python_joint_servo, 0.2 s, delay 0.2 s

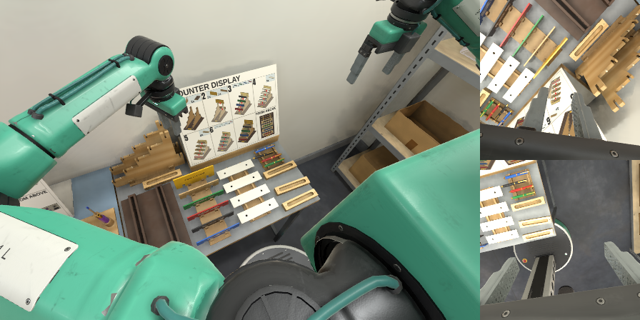R joints 74 53 -53 128 -83 115 -107, 437 -245 1254, 0 0 -100, 0 -100 0, 110. L joints 77 52 -80 106 82 -91 -3, 571 267 1106, 0 0 -100, 83 56 0, 31. Torso joints 805. Base. Camera 120 272 1580, 49 -25 -83, -39 -92 5
right.servo_j([1.284, 0.922, -0.917, 2.231, -1.448, 2.008, -1.863])
right.gripper.move(0.110)
left.servo_j([1.345, 0.899, -1.404, 1.843, 1.426, -1.595, -0.049])
left.gripper.move(0.031)
torso.move(0.805)
base.move(0.000, 0.000, 0.000)

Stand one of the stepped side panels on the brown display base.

left.servo_j([1.272, 0.902, -1.433, 1.600, 1.381, -1.471, -0.617])
